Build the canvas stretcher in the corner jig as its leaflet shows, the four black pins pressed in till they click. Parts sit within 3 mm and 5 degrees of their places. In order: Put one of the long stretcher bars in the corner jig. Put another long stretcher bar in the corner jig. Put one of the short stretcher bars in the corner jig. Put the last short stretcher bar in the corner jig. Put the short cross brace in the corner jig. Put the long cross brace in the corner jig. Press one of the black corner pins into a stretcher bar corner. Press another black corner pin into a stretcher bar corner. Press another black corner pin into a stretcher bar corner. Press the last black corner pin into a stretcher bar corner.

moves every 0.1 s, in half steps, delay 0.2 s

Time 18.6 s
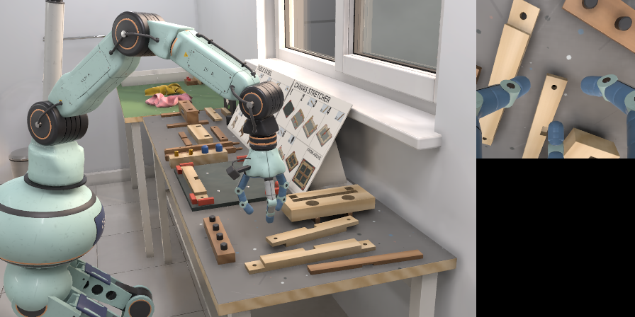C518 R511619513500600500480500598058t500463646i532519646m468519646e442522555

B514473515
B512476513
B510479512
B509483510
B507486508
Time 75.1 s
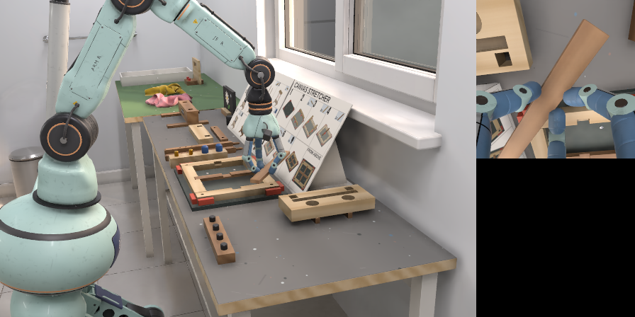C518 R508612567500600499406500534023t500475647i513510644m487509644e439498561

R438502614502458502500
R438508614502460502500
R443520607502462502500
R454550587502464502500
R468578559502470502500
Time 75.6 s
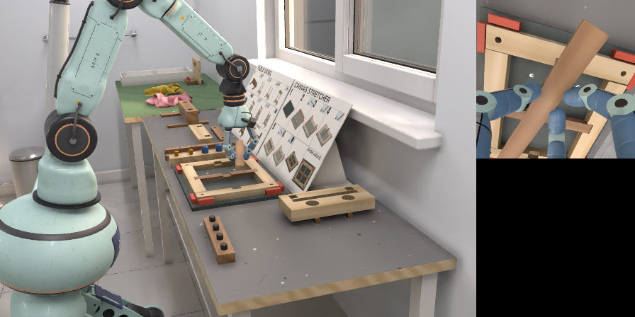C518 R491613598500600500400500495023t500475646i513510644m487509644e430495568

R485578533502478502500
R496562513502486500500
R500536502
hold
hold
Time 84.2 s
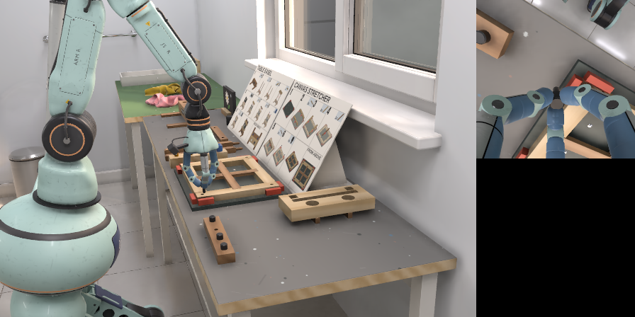C518 R469621571501600499474502597009t500489646i511507646m489506646e417489561

R497520521
hold
hold
hold
R500508500
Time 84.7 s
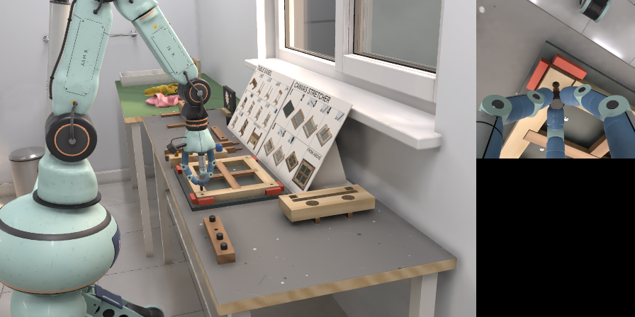C518 R467625582500600499474501597009t500489646i511507646m489506646e421490563

R500514500
R500516500
R502516500t500525484i469480473m531484475
R500518498
R500520498
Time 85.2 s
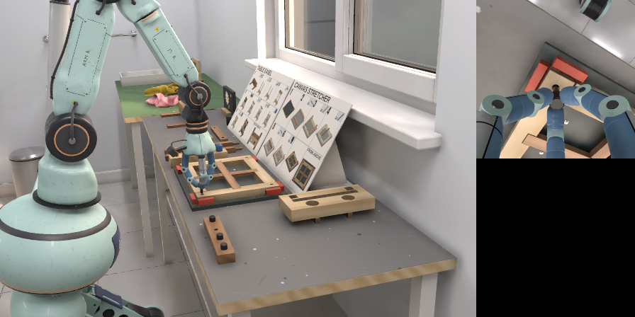C518 R467627582500600500474500597009t500489646i511507646m489506646e423491564

R500518500
R500516500
R500520500
R500522500t500525484i469482474m530482475
hold
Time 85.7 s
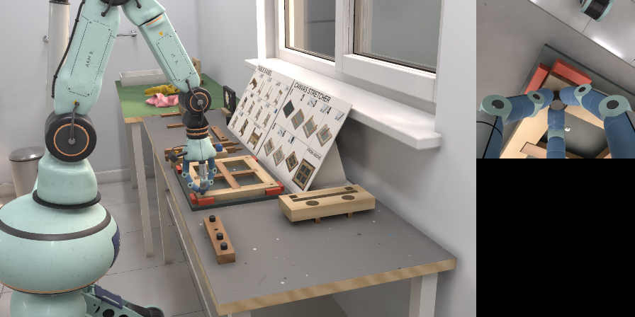C518 R467631582500600500474500597009t500489645i511507646m489507645e426493565

hold
R502520498
R504520499
R502520502
R500518502
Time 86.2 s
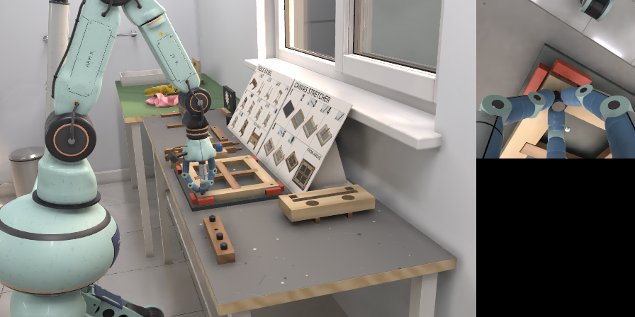C518 R467631582501600500474500597009t500490644i511508645m489507645e426493565

R496518501
hold
R496518499
R495518495
hold
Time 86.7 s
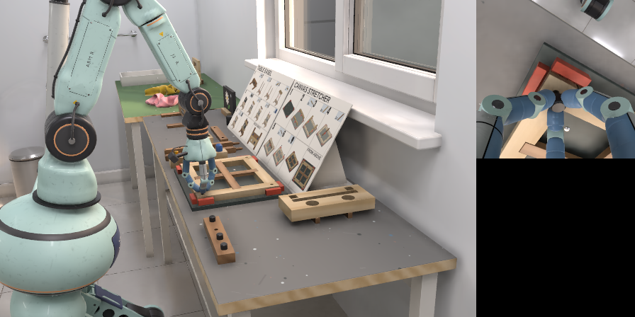C518 R467631582501600500474500597009t500491644i510510645m488507646e426493566

R497518494
R501518494
R503518495
R502518498
R500518500
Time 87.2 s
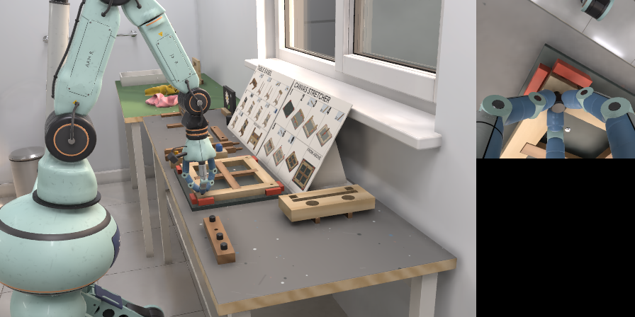C518 R468631582501600500474500597009t500491644i509510645m487507646e426493565

R500512502
R498512502
hold
R498512500
hold
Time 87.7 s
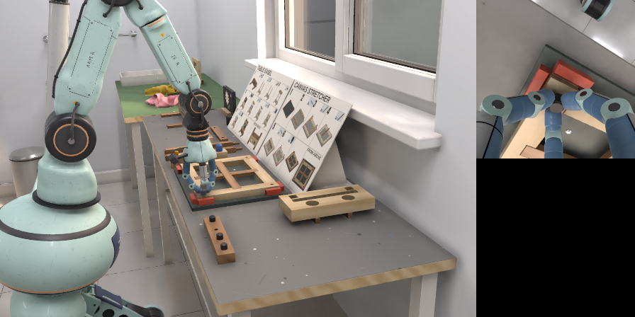C518 R468632582501600500474500597009t500490645i508510644m486505646e427493566

hold
hold
R500506500t500519489i479484484m526488483
R500502500t500507497i492494496m510495496
Rt500499500i501500500m499500500
R500500502t500497500i502501500m498501500
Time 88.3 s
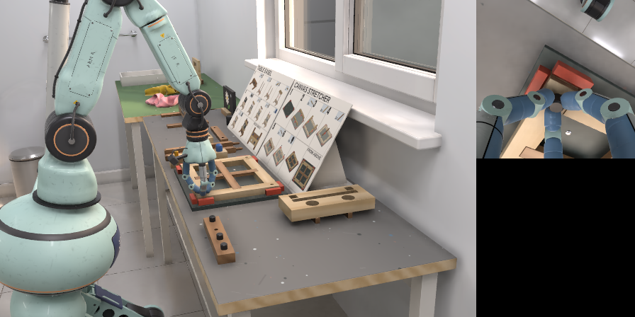C518 R467632582501600500474500597009t500490645i508510644m486504646e427493566

R500492502t500495499i504502499m496502499
R500482502t500492500i508502501m496505500
R498476500t500492500i509501501
R498478500t500495501i506499502m499504501
Rt500498501
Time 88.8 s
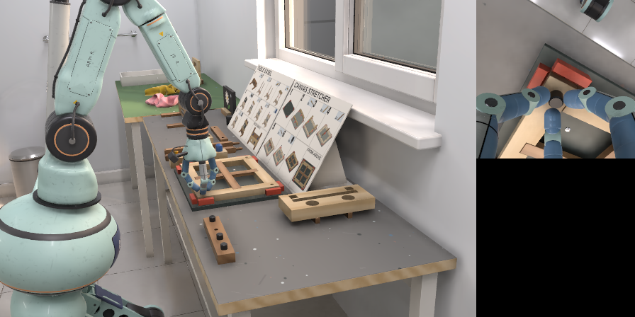C518 R467630582500600500474500597020t500483645i512512645m482507646e425492565

hold
R500500500
hold
R500500500502500500500t500505500i496497500m504498500
R502504502
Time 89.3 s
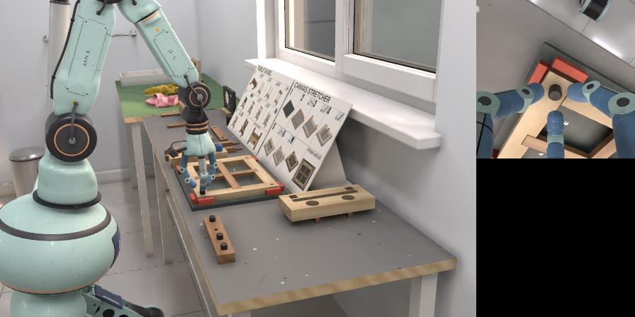C518 R467627582500600500474500597028t500478646i518511647m481511647e423491564

R502508502t500505500i496497500m504498500
R502510502t500505500i496497500m504498500
R500510500t500505500i496497500m504498500
R500506500t500505500i495497500m504497500
Rt500505500i495497500m505497500
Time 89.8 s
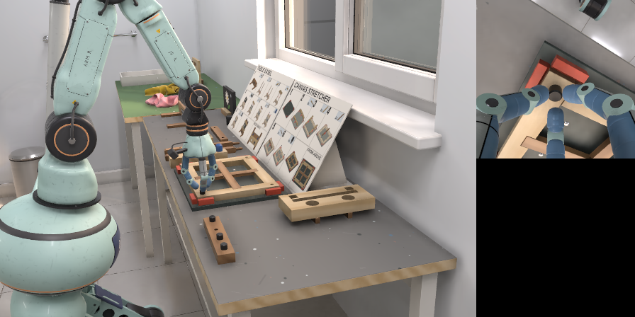C518 R468629582500600501474500597017t500484646i514508647m485508647e424492565

Rt500505500i495497500m505497500
R500502500t500499500i499500500m505497500
R500506500t500506497i492496495m507496496
R498510500i491495494m507496495
R498514500
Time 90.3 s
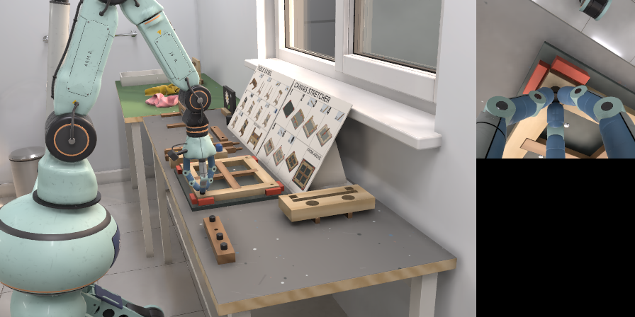C518 R468629582500600501474500597007t500489647i510505648m490506648e425492565

R500514500t500506497i493496496
R500512500
hold
R500512500500500502500
hold
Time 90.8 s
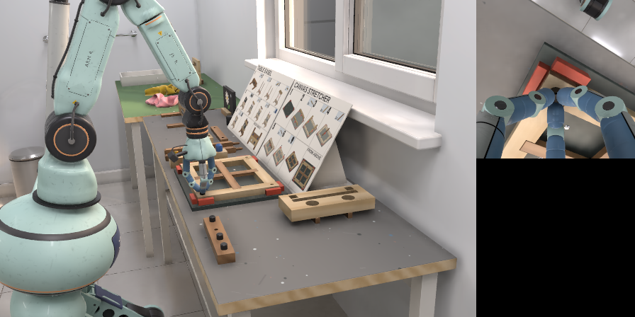C518 R467630582501600501474500597005t500490646i509505646m491505646e426492565

hold
R498506500t500504499i495496498m505497498
R498502500t500501499i498499499m502499499
R500502500t500499500i501501500m499501500
R500498500t500497500i503502500m497502500
R500478498t500495500i504503500m496503500
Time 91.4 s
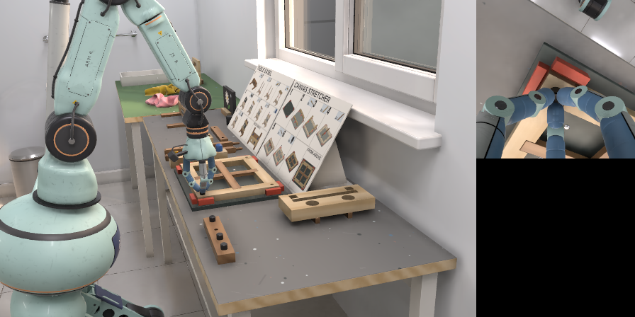C518 R467630582500600501474499597006t500490646i509505647m490506646e425492565

R501456492t500486500i512507500m489506500
R507456463t500488500i510506500
R516468431
R522484414
R523496410
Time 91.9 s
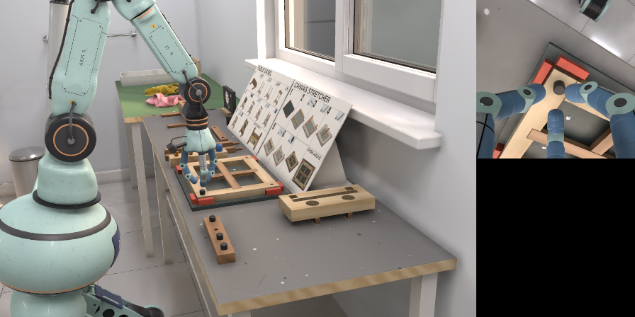C518 R468623579500600501474499597028t500477646i519511646m482511646e419490562

R523500406
R521502406
R519510410
R519518420
R512532446
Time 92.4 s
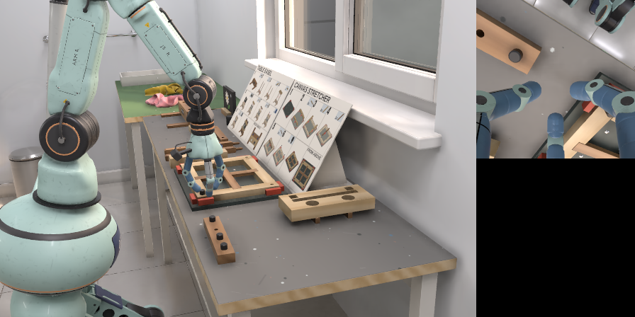C518 R474621554499600502474498597034t500475646i522513646m478512646e419490558

R506540475
R503528493
R500510498498500498500
hold
hold
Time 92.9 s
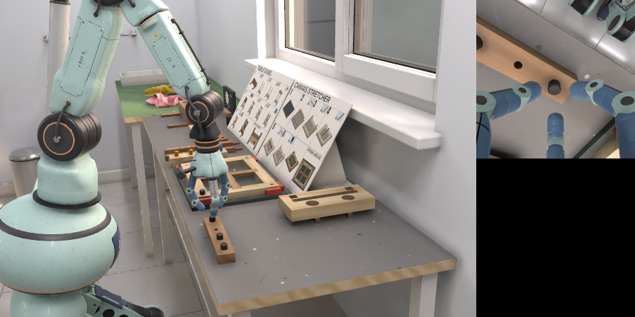C518 R476628543499600501474499597034t500475646i522513647m478512646e429493555

R502514502t500504500i496497500m504498500
R502528502498500500500
R500530500t500504500i496497500m504498500
R500522500t500504500i496498500m504498500
Rt500504500i496498500m504498500
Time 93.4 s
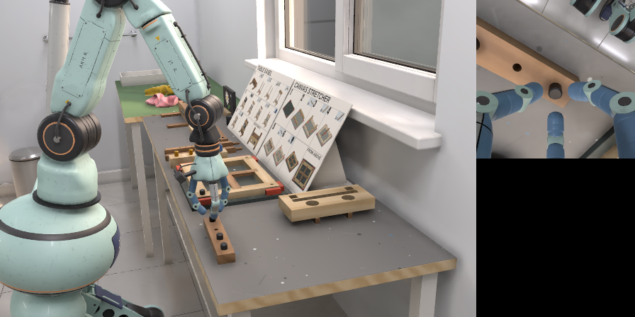C518 R476631543500600500474500597029t500478646i519511647m481511646e431494555

Rt500504500i496498500m504498500
R500500500t500504500i496498500m504498500
Rt500504500i496498500m504497500
Rt500504500i495497500m504497500
Rt500499500i499500500m502499500
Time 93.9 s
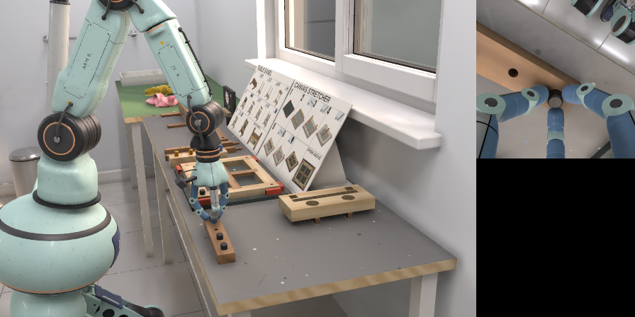C518 R476634543500600500474500597016t500484646i514508647m486508647e434495554

R500498500t500509495i487493492m512493492
R500494500t500520489i476486482m524486482
R500478500t500527483i469482473m531482473
R499462504m530484475
R494446525t500525484i471482475
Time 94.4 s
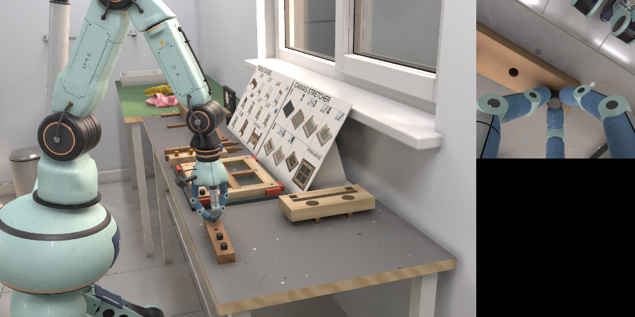C518 R476633543500600500474500597010t500486646i511506646m489506646e433495554

R487440550
R479460578
R474486599
R473500607
R471502609
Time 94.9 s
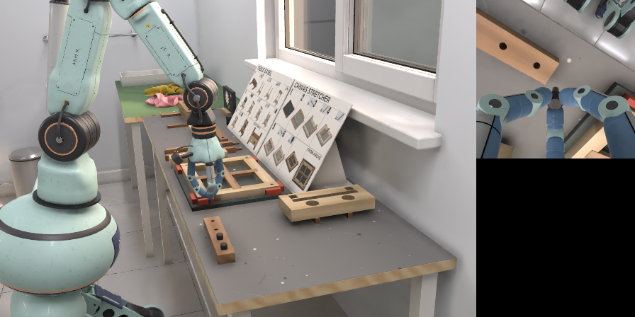C518 R474621553500600499474501597009t500487645i510507645m489506645e419490558

R472502611
R472502611
R471502609
R471502609
R471502609
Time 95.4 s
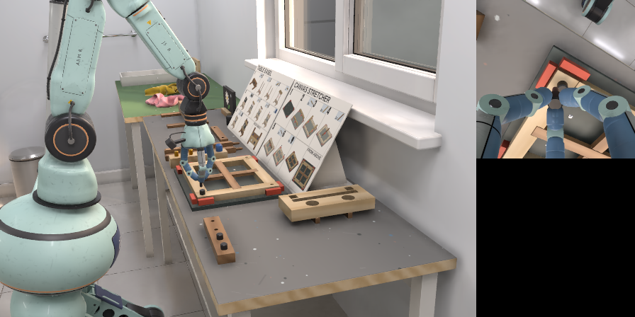C518 R467621582501600498474502597009t500487645i510507645m489506645e417489562

R471502609i472480475m531484475
R472500611
R472500611
R472502611
R472502611
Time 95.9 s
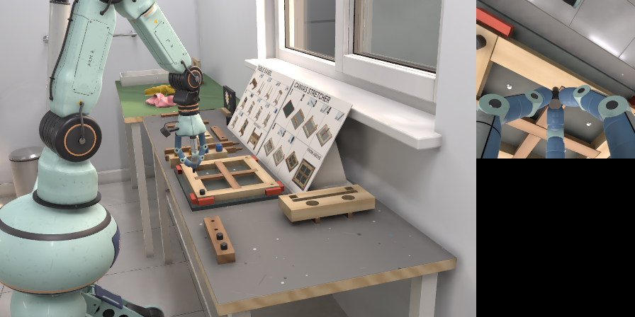C518 R459621611501600498474502597009t500487645i510506645m489506645e420491570

R473502609
R474504603502500502500
R481516578
R487528548
R495520523
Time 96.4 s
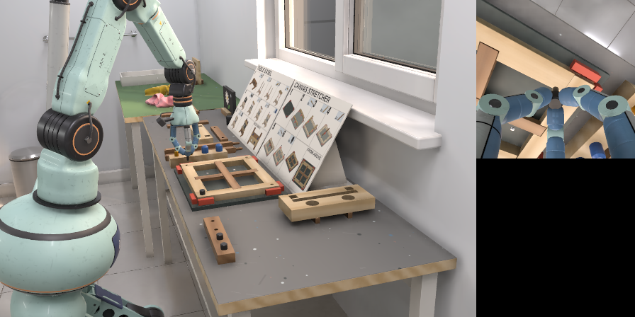C518 R452621640501600499474502597009t500487645i510506645m489506645e424497585

R497508508
hold
R500500500
hold
R499506496
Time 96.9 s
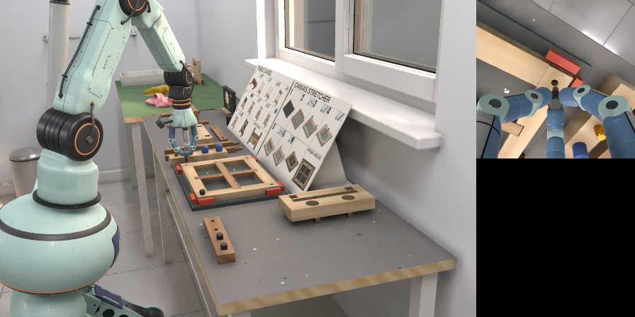C518 R450625647500600499474501597009t500487645i510506645m489506645e426500591

R499514494
R499516496
R500516500
R500518500
R500520500
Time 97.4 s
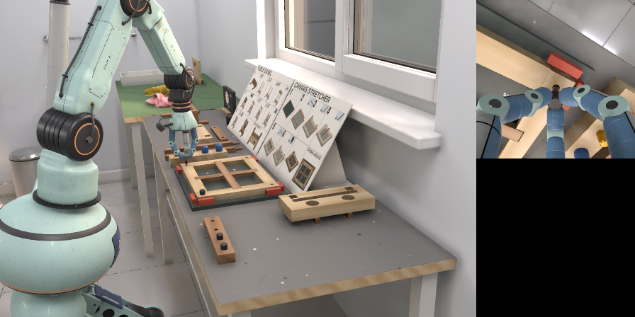C518 R450627646500600500474500597009t500487645i510506645m489506645e426500591

R500520500
R500520500i472481476
R500516500
R500516498
hold
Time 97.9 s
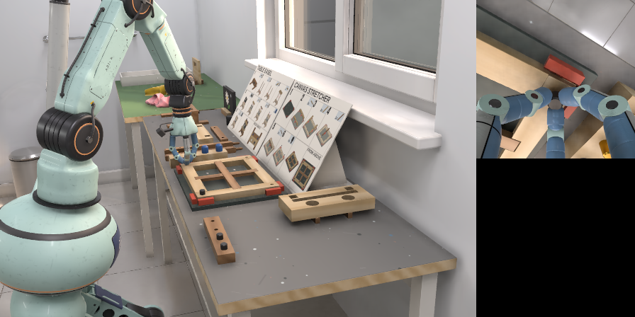C518 R450631646500600500474500597009t500487645i510506645m489506645e428502594

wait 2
R502506500t500519489i478484484m524488483
R502502500t500507497i492494496m509495496
Rt500499500i501500500m499500500
R500498498t500497500i502501500m498501500
R501472496t500495500i504502500m496502500
R504446487t500489500i509505500m491505500
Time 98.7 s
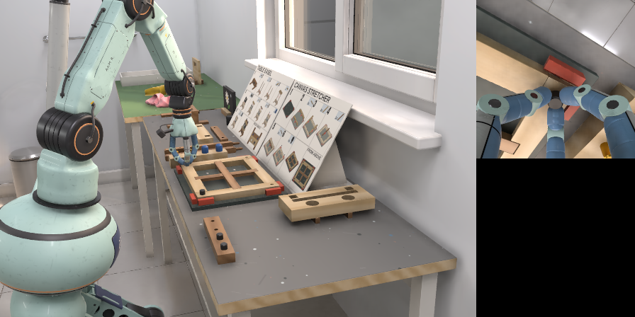C518 R450632646500600500474500597011t500486646i512507646m489507646e428502594

R512442456t500492501i509505500m491505500
R519458422m494504501
R524478402i503501501
R527494395t500499500
R529500393
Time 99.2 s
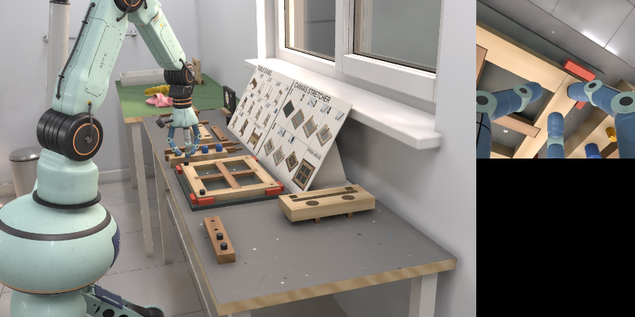C518 R452622637500600500474500597033t500476646i521512646m479512646e424496583

R527500393
R527500393
R529502395
R529502395
R529502393
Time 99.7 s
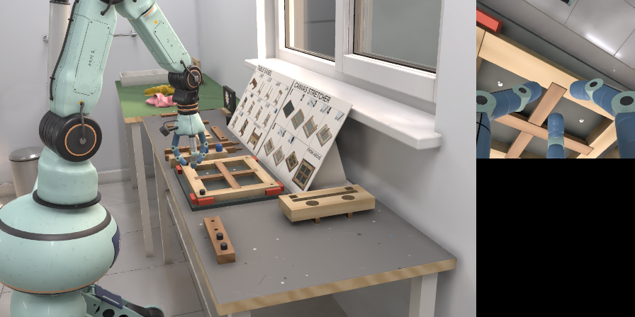C518 R459621608500600501474499597035t500475646i522512647m478513647e420491568

R529500391
R529500391
R529500393
R529502395
R529502393
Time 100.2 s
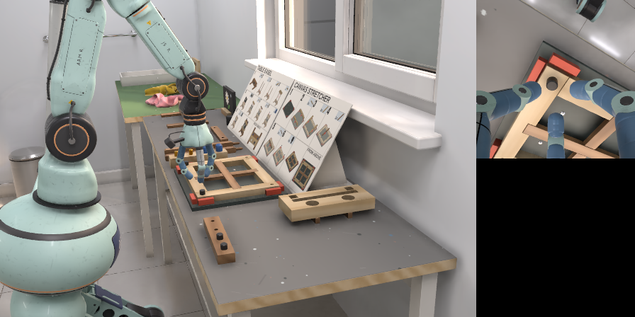C518 R467621579500600501474499597035t500475646i522512647m478513647e416489561

R531502392498498498500
R531500390
R529500391
R529500393498500500500
R531502390
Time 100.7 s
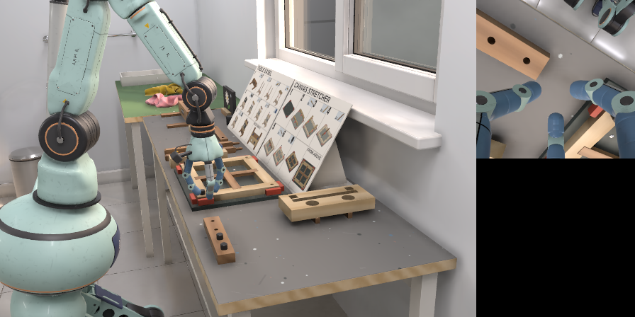C518 R474621550500600501473499596035t500475646i522512647m478513647e420490558

R531506392
R528514403
R519530433
R509542464
R504532487
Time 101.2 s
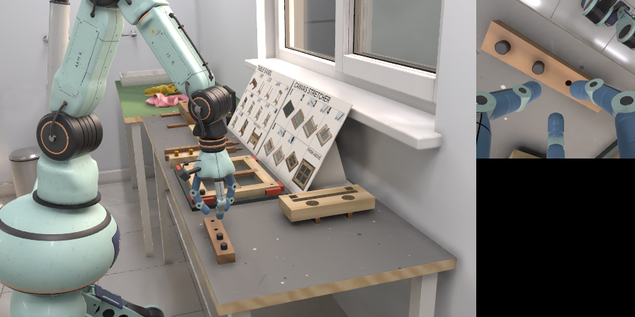C518 R481622523499600502473498596035t500475646i522512647m478513647e431494549

hold
hold
hold
R498514502498500498500t500505500i495497500m505497500
R497528505
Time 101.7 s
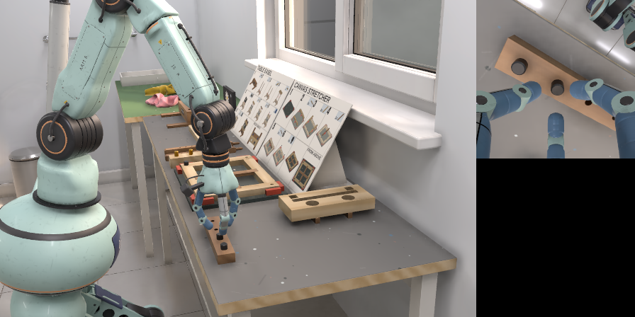C518 R482628518500600501473499596035t500475646i522512647m478513647e436497546

R496528503t500505500i495497499m505497499
R498520500t500505500i495497499m505497499
R500510500t500505500i495498500m505497500
Rt500505500i496498500
R500500500t500505500i496498500m504497500
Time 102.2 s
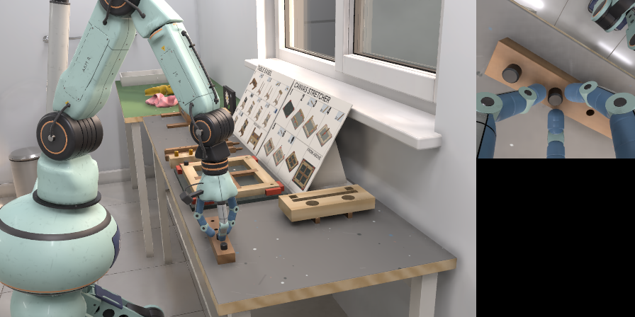C518 R482634518500600500473500596022t500481646i516509646m484510646e439499545

Rt500505500i495497500m505497500
Rt500499500i500500499m502498500
Rt500510494i487492492m513493492
R500500500t500520488i476486482m524486482
R500494500t500527483i468481474m531482473
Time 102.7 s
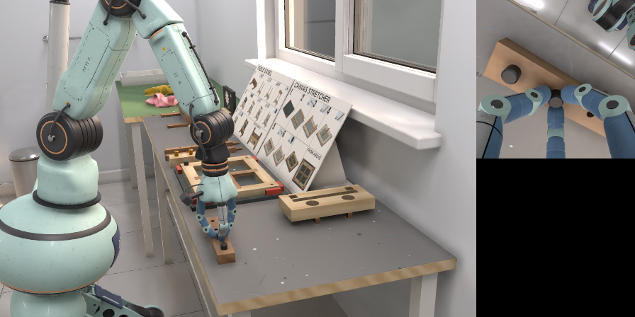C518 R482634518500600500473500596013t500485647i513508648m488507648e439499545

R500480500
R501464504i470482475
R507446517
R515438534
R527458561
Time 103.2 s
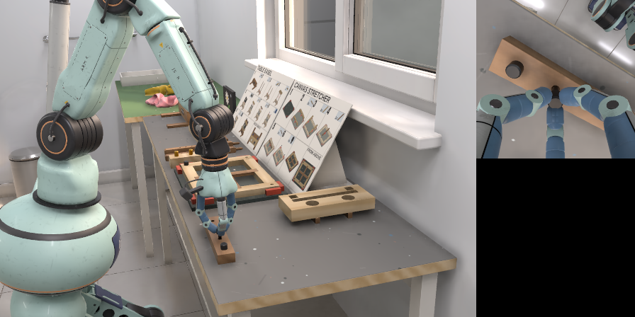C518 R482630519500600500473500596009t500487646i511507645m490506646e436497546

R536484582
R542498593
R542500595
R542500593
R540500593
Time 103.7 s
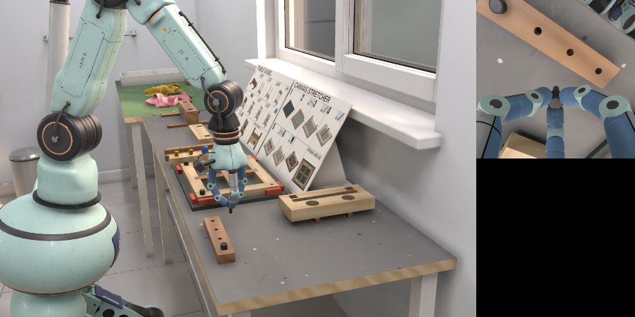C518 R490621536500600499473501596009t500487646i511507645m489505646e432494553

R542500593
R542500595
R542502595i471481476m531484474
R542502593
R542500593
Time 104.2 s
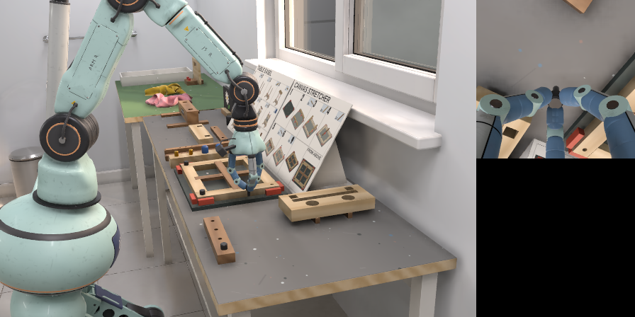C518 R501621561500600499473501596009t500487646i511507645m489505646e437498560

R542500593
R540500591
R539502585
R529514562
R518526538
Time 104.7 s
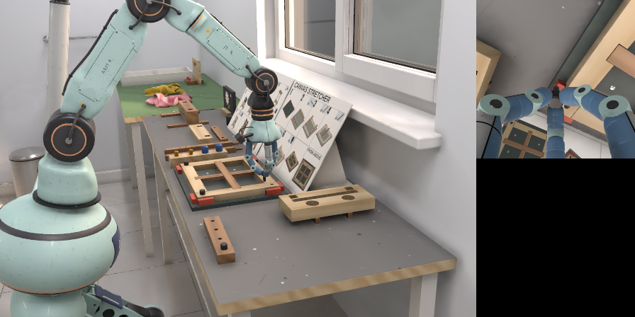C518 R513621586500600499473501596009t500487646i511507645m490506646e446504569

R507520517
hold
hold
hold
R502508498
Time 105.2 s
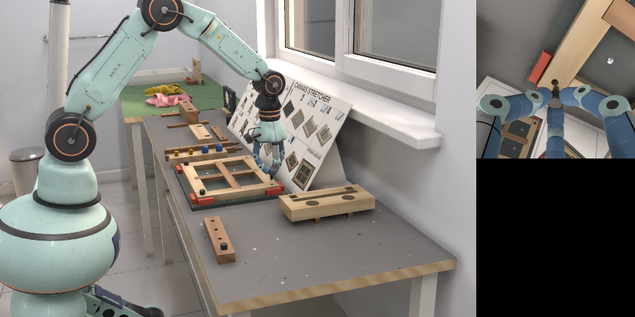C518 R517625596501600499473501596009t500487646i511507645m490506646e451509573

R501518496
R501520496
R502518498
R500518500i472480476
R500520500
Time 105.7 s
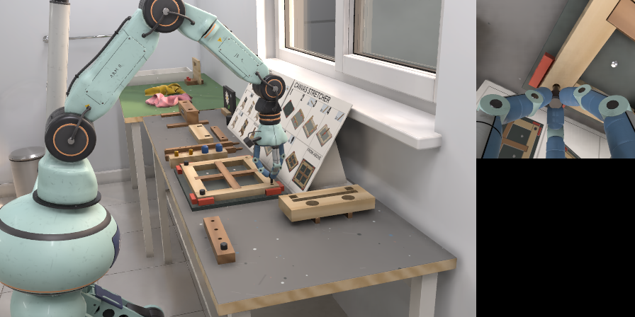C518 R517627595501600499473501596009t500487646i511507645m490506646e452510573

R500520500
R500520500
R500516500
R500518498
hold
